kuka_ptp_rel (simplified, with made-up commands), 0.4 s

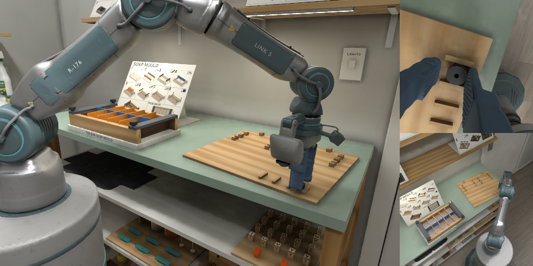R joints 68 43 77 0 60 -137, 276 -604 31, 0 1 -100, -94 35 1, 36. Torso joints 104. Base. Camera -398 -600 359, 89 34 -30, 35 -94 1

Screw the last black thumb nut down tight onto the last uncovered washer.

PTP_REL {A1 -2.14, A2 3.48, A3 -6.49, A4 0.01, A5 3.01, A6 2.14}
